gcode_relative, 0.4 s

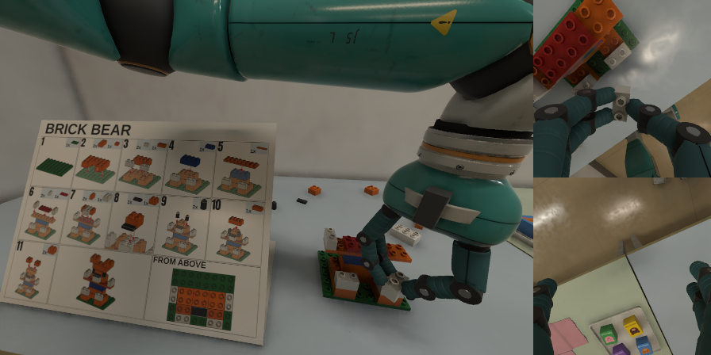R 352 -443 249, -1 0 -100, 14 99 0, 126, tips 0 -75 146, 12 74 147, -12 74 147. L 394 -60 96, 2 4 -100, -53 -85 -5, 9, tips 0 12 144, 12 -14 146, -12 -15 146. Base. Head 22 22. Camera 194 34 291, 86 34 -38, 37 -93 0

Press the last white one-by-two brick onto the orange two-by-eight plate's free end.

T2 G91 G1 X44.0 Y-15.5 Z21.1 A0.9 B-0.6 C26.1 S0.0
